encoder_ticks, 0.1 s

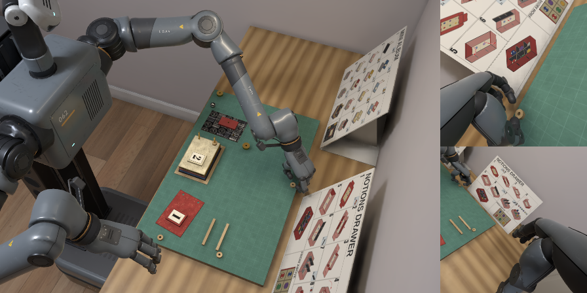R joints 5 75 28 119 -96 90 -169, 439 -302 305, -1 1 -100, 97 25 0, 96, tips 17 -13 122, 29 106 123, 6 107 125, -18 107 121. L joints 84 51 -107 78 89 -22 20, 718 178 35, 0 1 -100, -87 49 0, 13, tips 17 -26 107, 26 -67 109, 6 -44 75, -13 -40 66. Torso joints 643. Base. Camera 760 -568 1205, -22 55 -81, 93 38 0
2104,2899,2366,3404,959,3069,125,96,17,-13,122,29,106,123,6,107,125,-18,107,121,3009,2630,829,2934,3065,1798,2279,13,17,-26,107,26,-67,109,6,-44,75,-13,-40,66,643,0,0,2048

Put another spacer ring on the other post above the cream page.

2104,2898,2366,3404,959,3069,125,96,17,-13,122,29,106,124,6,107,125,-18,107,121,2999,2622,820,2929,3038,1811,2308,13,18,-25,107,26,-67,109,6,-44,75,-13,-40,66,643,0,0,2048
